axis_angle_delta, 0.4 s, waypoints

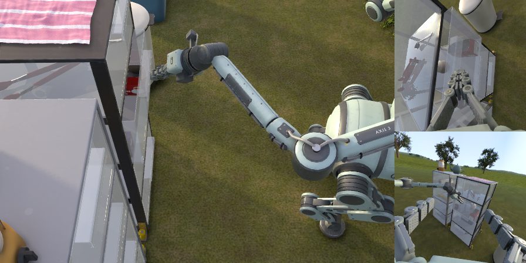R 457 -240 427, 63 78 -7, 78 -63 -5, 116. L 812 117 191, 71 -21 -68, -68 -48 -56, 0. Camera 486 902 1045, 15 -58 -80, -97 -24 -1

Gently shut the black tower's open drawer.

right rotation: 0.52 -0.31 0.79 0.1
left position: 2.6 0.7 0.0; rotation: 0.44 -0.81 0.38 0.5; gripper: 0.0
